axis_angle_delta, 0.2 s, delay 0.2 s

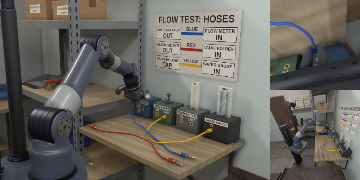R 496 471 912, 23 12 -97, -46 89 0, 15. Base. Camera 82 -961 1345, 26 94 -21, 96 -27 1

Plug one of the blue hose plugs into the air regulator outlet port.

position: 0.9 0.5 0.0; gripper: 0.0
base: 0.0 0.0 0.0
